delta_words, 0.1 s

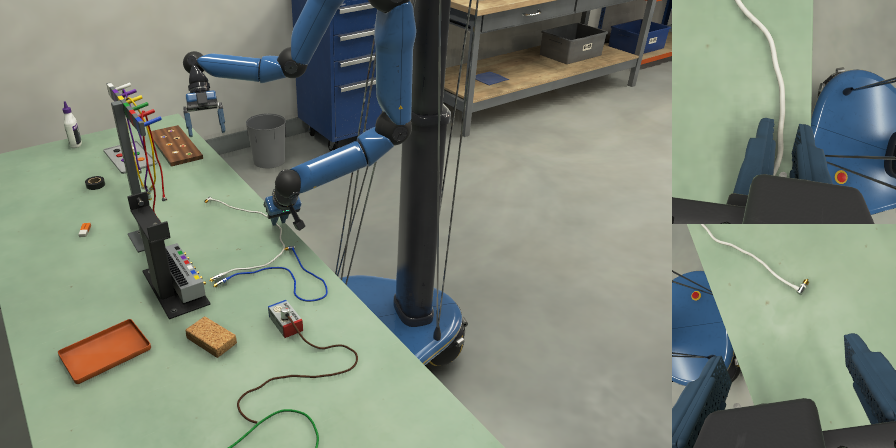R -434 871 1907, 16 82 -55, -96 0 -29, 94. L -192 1026 1613, -23 82 52, 92 0 40, 18. Base. Camera 1056, -1 54 84, 100 2 0

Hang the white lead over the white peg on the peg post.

R right 0 L left 3 down 9 away 4 tipaway 0 B500500500
